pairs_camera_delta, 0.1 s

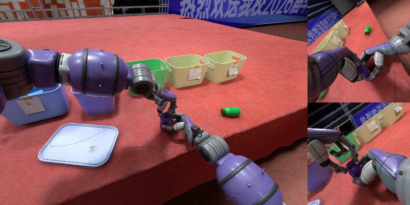R 54 85 589, -84 7 53, 40 -58 71, 37, tips 16 20 124, 22 72 125, 5 72 126, -12 66 121. L 51 49 559, 0 78 63, -75 41 -51, 27, tips 15 -25 124, 24 -67 125, 6 -67 125, -10 -41 66. Camera 477, 0 -78 -63

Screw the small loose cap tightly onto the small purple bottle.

R: position x=+1 y=+3 z=+3 rotation rx=-0.3 ry=+0.3 rz=-0.2 grip=-15 thumb thumb_x=-1 thumb_y=+40 thumb_z=-15 index index_x=-1 index_y=-22 index_z=-6 middle middle_x=-1 middle_y=-10 middle_z=-3 ring ring_x=+0 ring_y=-5 ring_z=-2 | L: position x=+0 y=+1 z=+1 rotation rx=+0.0 ry=+2.7 rz=+2.2 grip=-5 thumb thumb_x=+0 thumb_y=-2 thumb_z=+0 index index_x=+0 index_y=+4 index_z=+0 middle middle_x=+0 middle_y=-1 middle_z=+0 ring ring_x=+0 ring_y=+0 ring_z=+0
